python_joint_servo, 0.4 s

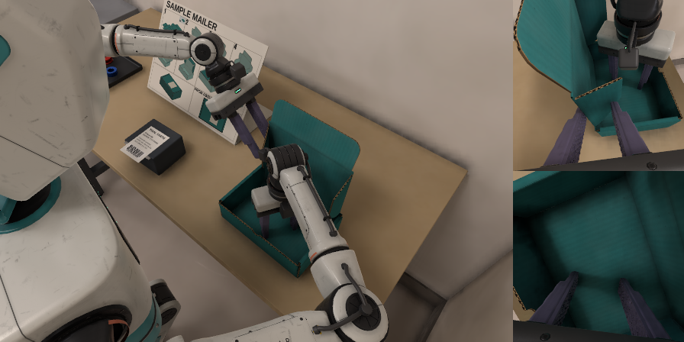R joints 73 21 -83 91 74 -91 0, 458 -60 15, 0 0 -100, 94 -35 0, 64. L joints 89 46 -88 96 110 -57 -38, 518 76 155, 12 -62 -78, -99 -16 -3, 40. Torso joints 312. Base. Camera 144 -365 790, 39 49 -78, 78 -62 0
right.servo_j([1.273, 0.369, -1.446, 1.595, 1.295, -1.589, -0.005])
right.gripper.move(0.064)
left.servo_j([1.546, 0.806, -1.543, 1.676, 1.926, -1.000, -0.659])
left.gripper.move(0.040)
torso.move(0.312)
base.move(0.000, 0.000, 0.000)

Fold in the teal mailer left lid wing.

right.servo_j([1.262, 0.376, -1.454, 1.593, 1.287, -1.573, -0.012])
left.servo_j([1.566, 0.742, -1.573, 1.630, 1.956, -0.957, -0.655])
left.gripper.move(0.000)
torso.move(0.306)
base.move(0.000, 0.000, 0.001)
